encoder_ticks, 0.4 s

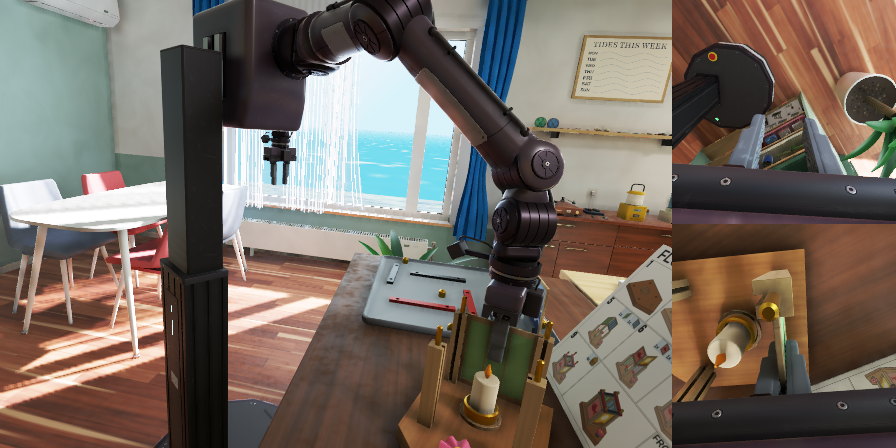R joints 86 112 -133 72 -45 15 131, 81 -696 102, -1 1 -100, 97 25 -1, 3. L joints 84 69 -105 136 -77 -16 66, 298 235 217, 0 0 -100, 100 1 0, 36. Torso joints 942. Base. Camera -471 -902 422, 66 71 -25, 74 -67 7
3025,3327,530,2868,1536,2215,3534,3,3007,2830,856,3590,1173,1867,2796,36,942,0,0,2048

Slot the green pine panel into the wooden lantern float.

3028,3326,523,2868,1542,2214,3537,24,3008,2829,857,3590,1172,1867,2796,36,942,0,0,2048
